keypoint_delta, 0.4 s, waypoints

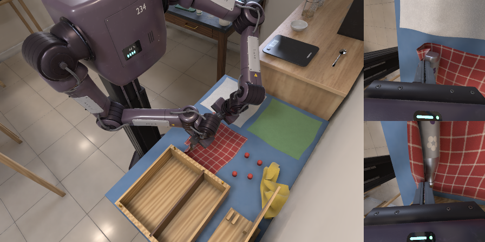R -36 824 495, -31 91 26, 70 41 -59, 2. L 69 824 612, -38 87 32, 66 50 -57, 2. Base. Camera 901, -8 80 59, 99 10 0

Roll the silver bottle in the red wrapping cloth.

R501504497531516474525508478 L523516479480487515488489509 B499499500
